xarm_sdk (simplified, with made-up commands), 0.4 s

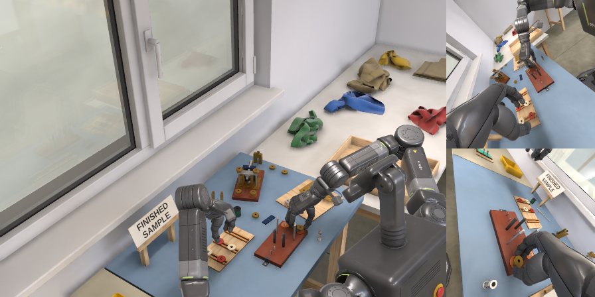R 419 -61 38, 0 0 -100, 58 81 0, 19, tips 15 29 125, 25 64 125, 6 63 126, -10 43 56, -22 41 51. L 451 255 191, 0 0 -100, -25 97 0, 39, tips 15 -20 125, 24 -74 125, 7 -74 126, -10 -40 66, -22 -39 59. Base. Camera -361 931 1167, 64 -54 -54, -67 -75 -4
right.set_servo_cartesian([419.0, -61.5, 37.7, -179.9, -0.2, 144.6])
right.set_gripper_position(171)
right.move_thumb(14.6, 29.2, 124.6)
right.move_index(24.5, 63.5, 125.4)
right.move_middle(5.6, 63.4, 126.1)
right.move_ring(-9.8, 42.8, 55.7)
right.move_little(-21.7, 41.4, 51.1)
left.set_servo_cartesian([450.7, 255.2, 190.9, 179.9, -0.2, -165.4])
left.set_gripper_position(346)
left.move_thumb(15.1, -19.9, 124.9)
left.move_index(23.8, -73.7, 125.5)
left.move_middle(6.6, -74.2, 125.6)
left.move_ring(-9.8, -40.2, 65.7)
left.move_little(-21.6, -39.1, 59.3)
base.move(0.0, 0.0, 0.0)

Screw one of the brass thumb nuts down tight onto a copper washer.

right.set_servo_cartesian([419.0, -60.9, 37.7, -180.2, -0.2, 100.6])
right.set_gripper_position(36)
right.move_thumb(15.1, 33.2, 123.3)
right.move_index(24.1, 61.2, 124.9)
right.move_middle(5.5, 61.0, 125.4)
right.move_ring(-10.0, 42.6, 55.6)
right.move_little(-21.3, 41.0, 51.5)
left.set_servo_cartesian([451.0, 254.9, 190.9, 179.9, -0.2, -165.4])
left.set_gripper_position(347)
left.move_thumb(14.9, -19.9, 125.0)
left.move_index(23.8, -73.8, 125.5)
left.move_ring(-9.8, -40.1, 65.2)
left.move_little(-21.5, -39.3, 59.5)
